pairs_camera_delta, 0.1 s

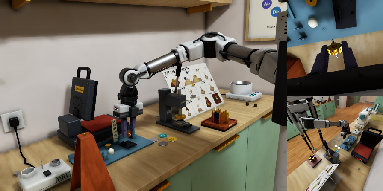R -62 148 885, -4 98 20, 76 -11 64, 27. Camera 446, -7 -97 -24

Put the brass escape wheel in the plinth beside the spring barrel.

position x=+55 y=-20 z=+22 rotation rx=-1.7 ry=-0.2 rz=+2.7 grip=-27
